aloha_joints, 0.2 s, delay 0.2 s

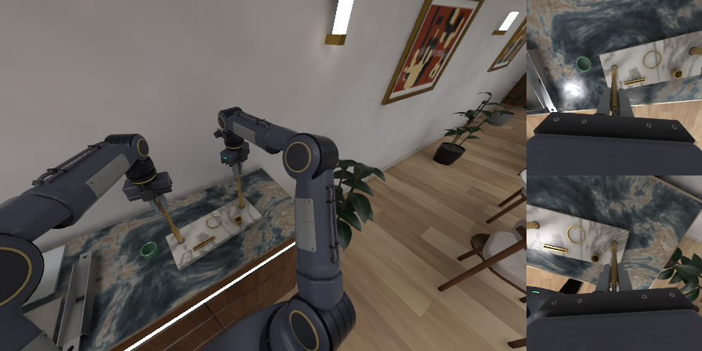R joints -2 35 6 61 -23 87 163, 566 -248 237, 1 0 -100, 42 -91 0, 12. L joints -28 42 -4 62 -16 85 -163, 535 41 237, 0 0 -100, -20 -98 0, 12. Torso joints 584. Base. Camera 46 -46 687, 65 -40 -65, -53 -85 0
[-0.493, 0.729, -0.064, 1.085, -0.273, 1.486, -2.852, 0.11, -0.029, 0.609, 0.100, 1.062, -0.405, 1.512, 2.851, 0.11, 0.584, 0.000, 0.000, 0.000]

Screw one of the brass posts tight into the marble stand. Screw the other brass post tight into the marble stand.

[-0.495, 0.729, -0.068, 1.086, -0.271, 1.487, -2.846, 0.25, -0.029, 0.607, 0.100, 1.063, -0.405, 1.514, 2.851, 0.25, 0.584, 0.000, 0.000, 0.000]
